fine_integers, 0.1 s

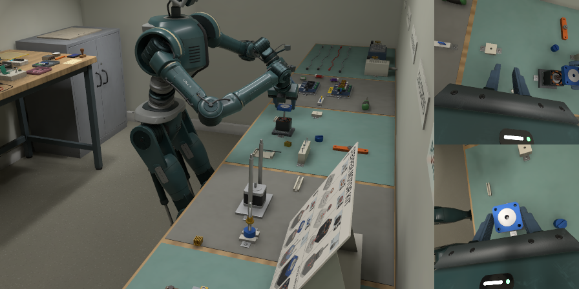R 491 -2 118, 0 61 -79, 100 0 0, 57. L 473 198 148, 67 -6 -74, -10 -100 0, 26. Base. Camera 820 -1769 714, -30 87 -40, 94 33 0
49087,-159,11768,-18447,-18439,-6235,5666,47266,19840,14840,28956,-1413,11199,2613,0,0,0

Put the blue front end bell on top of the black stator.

49049,-109,10838,-18437,-18439,-6247,4458,47260,19829,14843,28952,-1415,11202,2614,4,-1,0
